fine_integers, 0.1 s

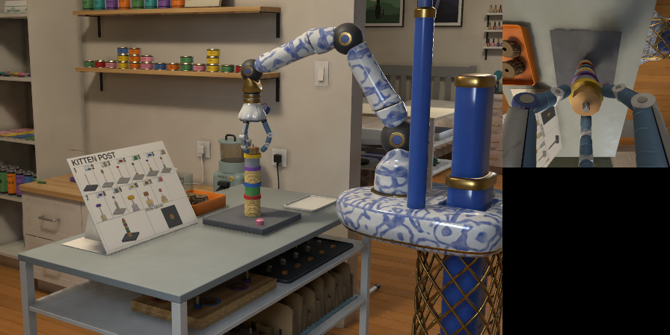R 515 124 252, -1 -1 -100, -88 48 1, 51, tips 0 -34 146, 29 17 147, -29 17 146. Base. Camera -749 2000 620, 55 -81 -19, -83 -56 0
51476,12373,25231,16020,-26879,0,5093,0,-3361,14631,2887,1670,14657,-2907,1650,14634,0,0,0

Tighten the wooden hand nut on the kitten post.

51472,12369,25227,15721,-27053,0,3774,0,-2862,14631,2438,1421,14657,-2458,1401,14634,9,10,0
